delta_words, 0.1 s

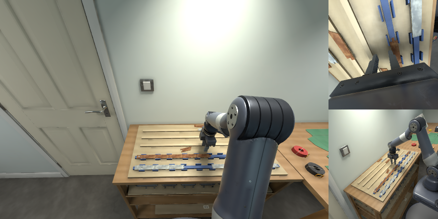R 246 613 453, 0 100 0, 1 0 -100, 31. Base. Camera 674, 0 59 81, 100 0 0

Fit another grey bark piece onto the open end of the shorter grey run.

R right 16 away 57 tipaway 0
